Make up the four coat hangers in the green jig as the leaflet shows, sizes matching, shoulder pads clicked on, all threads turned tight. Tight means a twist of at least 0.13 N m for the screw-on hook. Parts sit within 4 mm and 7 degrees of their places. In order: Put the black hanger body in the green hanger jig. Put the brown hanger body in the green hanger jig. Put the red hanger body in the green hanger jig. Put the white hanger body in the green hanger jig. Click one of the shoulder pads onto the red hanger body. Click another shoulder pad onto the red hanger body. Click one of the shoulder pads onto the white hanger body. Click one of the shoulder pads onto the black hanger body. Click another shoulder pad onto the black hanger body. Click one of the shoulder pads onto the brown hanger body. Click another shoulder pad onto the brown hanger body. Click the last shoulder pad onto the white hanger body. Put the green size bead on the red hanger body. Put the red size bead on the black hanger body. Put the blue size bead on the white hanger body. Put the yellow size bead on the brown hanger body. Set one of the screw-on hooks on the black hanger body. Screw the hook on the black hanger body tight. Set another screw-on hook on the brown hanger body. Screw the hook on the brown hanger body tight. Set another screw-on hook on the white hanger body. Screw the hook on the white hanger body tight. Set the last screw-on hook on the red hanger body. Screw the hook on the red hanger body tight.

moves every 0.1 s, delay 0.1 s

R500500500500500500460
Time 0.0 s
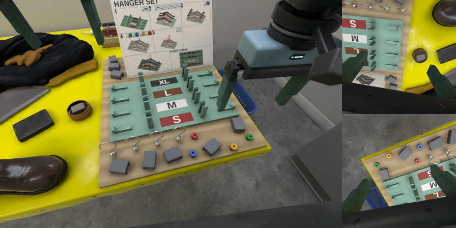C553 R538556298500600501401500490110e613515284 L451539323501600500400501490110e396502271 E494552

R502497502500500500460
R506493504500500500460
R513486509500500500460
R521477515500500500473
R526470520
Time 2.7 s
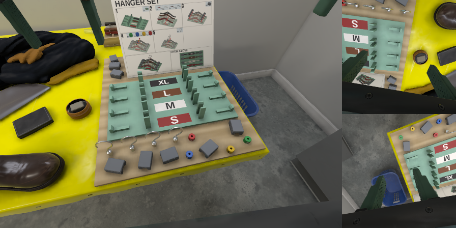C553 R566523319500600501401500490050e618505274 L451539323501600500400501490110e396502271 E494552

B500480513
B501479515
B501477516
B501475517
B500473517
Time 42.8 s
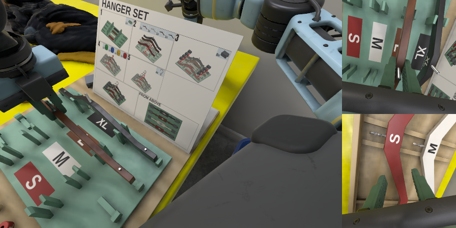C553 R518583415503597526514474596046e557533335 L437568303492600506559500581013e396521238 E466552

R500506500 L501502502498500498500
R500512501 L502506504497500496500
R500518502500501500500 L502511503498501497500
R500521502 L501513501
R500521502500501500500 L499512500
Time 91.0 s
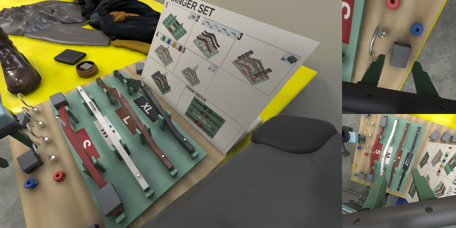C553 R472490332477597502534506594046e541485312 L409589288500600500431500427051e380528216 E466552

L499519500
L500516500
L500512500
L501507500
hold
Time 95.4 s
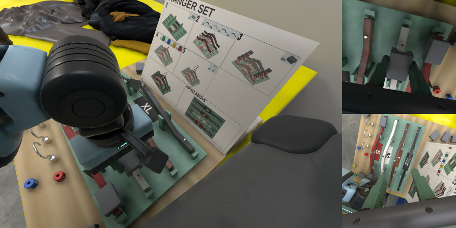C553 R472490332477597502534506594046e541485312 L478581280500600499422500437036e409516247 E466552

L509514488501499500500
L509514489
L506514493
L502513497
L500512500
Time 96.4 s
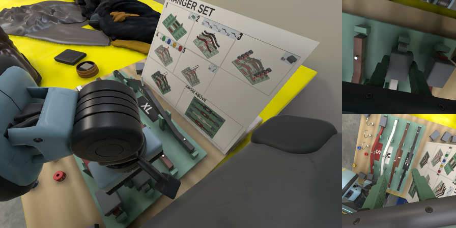C553 R472490332477597502534506594046e541486313 L482591275500600500422500437036e410519250 E466552

hold
L500506500
L500501500500500500512
L500500500
hold
L500499500
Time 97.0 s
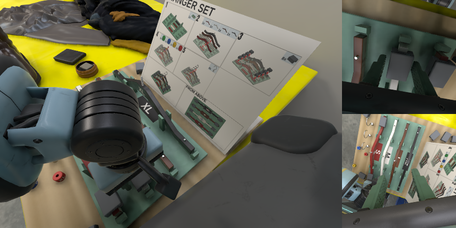C553 R472489332477597502534506594046e541485312 L482590275500600500422500437048e411519250 E466552

L500498500
L499492501
L497485500500501500500
L489476500500505500500
L479471499500509500500
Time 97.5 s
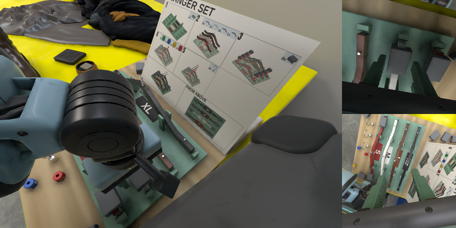C553 R472489332477597502534506594046e541485312 L481586275500600500421500438048e410518249 E466552

L467471499500513500500
L459475499499517500500
L454476501499519500500e471496469
L453476504499519500500
L453476506499518500500
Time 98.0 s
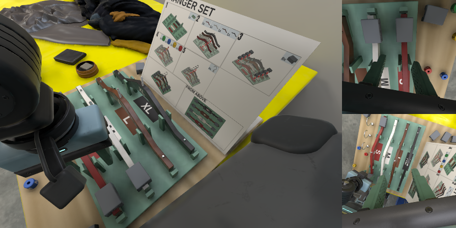C553 R472490332477597502534506594046e541485312 L461571275501600500407501463048e397514236 E466552

L453477507500517500500
L454477507500517500500
L454476508500518501500
L454476508499518501500
L453476508499517500500e492497483
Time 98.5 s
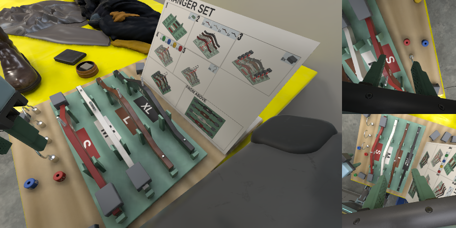C553 R472490332477597502534506594046e541485312 L436559280501600500400501495048e386515222 E466552

L453477508500517500500e494497486
L454477508500518501500e496498490
L456477507500517501500e498496493
L459478507500516500500
L469484505500512500500
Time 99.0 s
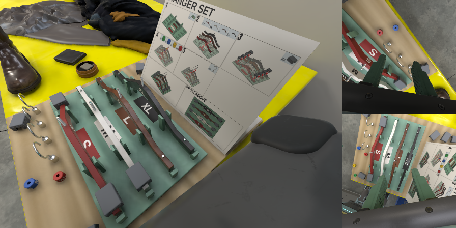C553 R472490332477597502534506594046e541486312 L411546284501600500403501526048e383514216 E466552

L480491504500508501500
L491495502
hold
L500500500500500500500
hold
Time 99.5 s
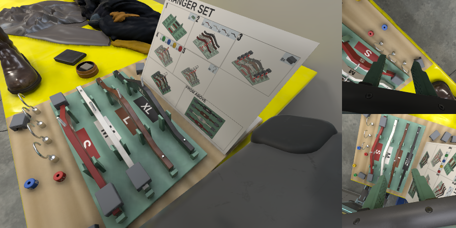C553 R472490332477597502534506594046e541486312 L403542286500600500407500536048e383513215 E466552

hold
B499502497
B497506492
B495511486
B492516480
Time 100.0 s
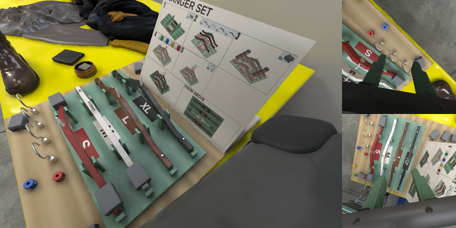C553 R472490332477597502534506594046e541486312 L403542286500600500407500535048e383513215 E466552

B490520474
L500500499 B489524470
B488528465
B486531461
B485533458
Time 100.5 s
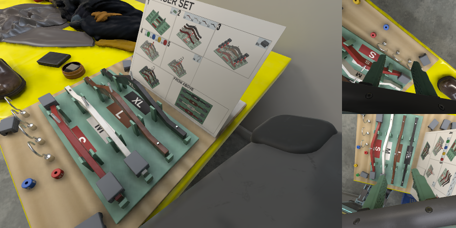C553 R472490332477597502534506594046e540486314 L403543286500600500407500535048e384513215 E466552

B484535456
B484537453
B483538451
B483539451
B483539452
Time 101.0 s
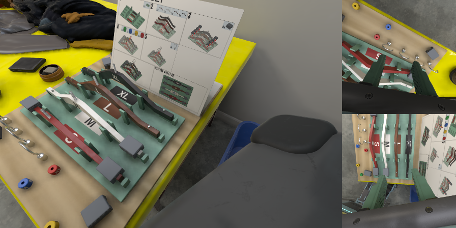C553 R472490332477597502534506594046e540486315 L403543286500600500407500535048e384513215 E466552

B483538452
B484537453
B485535455
B486533459
B486530462
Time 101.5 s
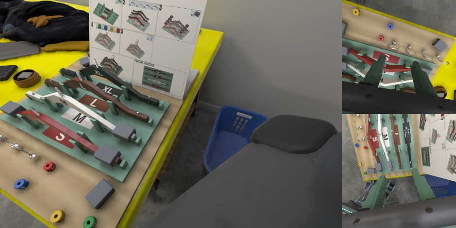C553 R472490332477597502534506594046e540486315 L403543286500600500406500535048e384513215 E466552

B488526466
B489523471
B491519476
B493514481
B495510487
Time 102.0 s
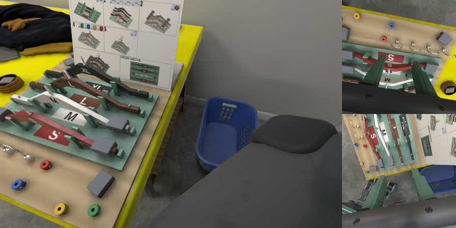C553 R472490332477597502534506594046e541486313 L403543286500600500407500535048e384513216 E466552

B497506493
hold
B501501499
B501503497
B500506494
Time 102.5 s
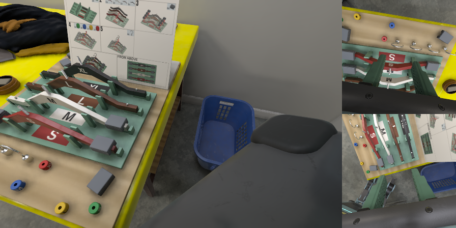C553 R472490332477597502534506594046e541486312 L403542286500600500406500535048e383513215 E466552

B500508491
B500510489
B501512488
B501513486
B501515484
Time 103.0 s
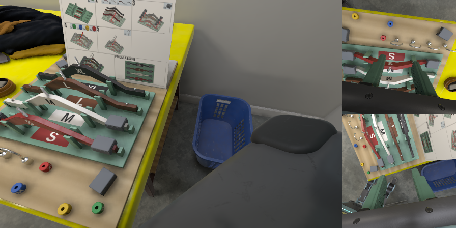C553 R472490332477597502534506594046e541486313 L403542286500600500406500535048e384513215 E466552

B501517482
B501519480
B502521478
B502523476
B502524474
